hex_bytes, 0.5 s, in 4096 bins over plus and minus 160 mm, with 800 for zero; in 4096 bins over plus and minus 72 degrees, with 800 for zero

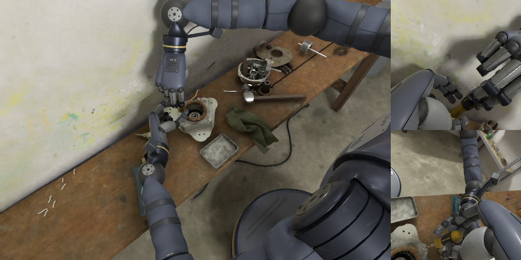R -63 589 474, -2 100 3, -13 3 -99, 15, tips 15 31 124, 24 62 125, 6 61 126, -10 43 56, -22 42 51. L -68 634 473, 71 7 70, 70 3 -71, 29, tips 15 -25 124, 24 -68 125, 6 -69 125, -10 -41 64, -21 -40 59. Base. Camera 783, -3 85 53, 100 3 0

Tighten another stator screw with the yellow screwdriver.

8187EC8087FC803CEBFEC7FA8337F37FC7F08028057ED803800800800800800800802801804800800800B2280080080080080080080080080080080E80380380D813800800800
